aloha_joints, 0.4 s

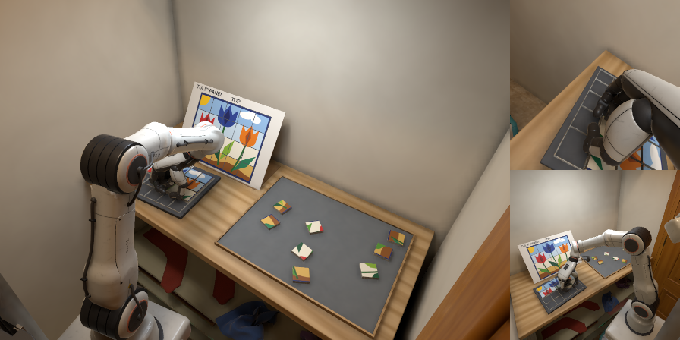R joints -2 12 107 16 84 -122, 493 159 24, -17 1 -98, 6 100 0, 4, tips 24 48 154, 26 85 157, 9 62 105, -14 57 94, -31 56 85. Torso joints 357. Base. Camera -213 -435 858, 73 28 -62, 39 -92 4
[-0.043, 0.215, 1.871, 0.282, 1.472, -2.132, 0.03, 0.024, 0.048, 0.154, 0.026, 0.085, 0.157, 0.009, 0.062, 0.105, -0.014, 0.057, 0.094, -0.031, 0.056, 0.085, 0.357, 0.000, 0.000, 0.000]

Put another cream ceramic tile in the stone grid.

[-0.039, 0.239, 1.838, 0.277, 1.481, -2.134, 0.03, 0.025, 0.048, 0.154, 0.026, 0.085, 0.157, 0.009, 0.062, 0.105, -0.014, 0.057, 0.094, -0.030, 0.055, 0.085, 0.357, 0.000, 0.000, 0.000]
